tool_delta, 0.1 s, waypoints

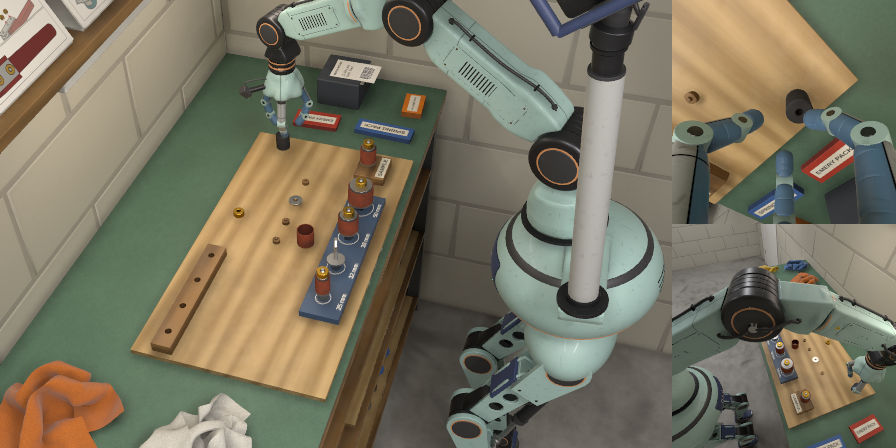R -114 1178 1565, 2 100 -1, 9 1 100, 43, tips 0 -30 146, 26 14 146, -26 16 146. Base. Camera 1268, 0 69 72, 100 0 0

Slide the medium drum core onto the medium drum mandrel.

R509510503499501499501t500501499i500500500m499500500 B500500500
